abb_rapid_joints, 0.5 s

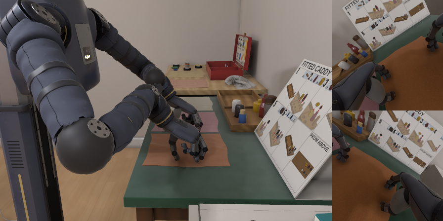R joints 43 43 -79 129 13 -81 85, 416 -92 766, 1 12 -99, 100 1 1, 40, tips 15 19 124, 24 73 125, 6 76 125, -10 41 66, -21 39 60. L joints 38 42 -74 129 12 -83 82, 414 93 766, 1 -12 -99, -100 -1 -1, 39, tips 15 -20 124, 24 -73 125, 7 -75 125, -10 -40 67, -21 -39 60. Torso joints 636. Base. Camera 416 -883 1150, -7 95 -29, 100 6 -3
T_ROB_R: MoveAbsJ [42.7,42.9,-78.8,128.6,13.3,-81.3,84.6], vmax, fine, tool0;
T_ROB_R: g_MoveTo 40.2;
T_ROB_R: Set_thumb [15.0,19.3,124.1];
T_ROB_R: Set_index [23.6,73.0,125.5];
T_ROB_R: Set_middle [6.4,76.1,125.3];
T_ROB_R: Set_ring [-9.7,40.6,66.2];
T_ROB_R: Set_little [-21.4,39.4,59.7];
T_ROB_L: MoveAbsJ [38.4,42.1,-74.4,128.9,12.1,-82.8,82.5], vmax, fine, tool0;
T_ROB_L: g_MoveTo 39.3;
T_ROB_L: Set_thumb [15.3,-19.8,124.3];
T_ROB_L: Set_index [23.7,-73.3,125.2];
T_ROB_L: Set_middle [6.6,-74.8,125.2];
T_ROB_L: Set_ring [-9.8,-40.0,66.6];
T_ROB_L: Set_little [-21.4,-39.0,60.1];
Set_torso [636.5];
Set_base [0.0,0.0,0.0];

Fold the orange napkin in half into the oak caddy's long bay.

T_ROB_R: MoveAbsJ [42.5,42.9,-78.9,128.4,13.7,-81.1,84.6], vmax, fine, tool0;
T_ROB_R: g_MoveTo 26.5;
T_ROB_R: Set_thumb [15.0,25.0,124.2];
T_ROB_R: Set_index [23.6,63.6,125.5];
T_ROB_R: Set_middle [6.5,70.4,125.4];
T_ROB_R: Set_ring [-9.7,40.8,66.3];
T_ROB_R: Set_little [-21.1,39.1,59.5];
T_ROB_L: MoveAbsJ [38.1,42.1,-74.4,128.4,12.4,-82.3,82.5], vmax, fine, tool0;
T_ROB_L: g_MoveTo 24.9;
T_ROB_L: Set_thumb [15.4,-27.1,124.4];
T_ROB_L: Set_index [23.7,-65.7,125.2];
T_ROB_L: Set_middle [6.7,-67.6,125.2];
T_ROB_L: Set_ring [-9.7,-40.1,66.1];
T_ROB_L: Set_little [-20.8,-38.7,59.8];
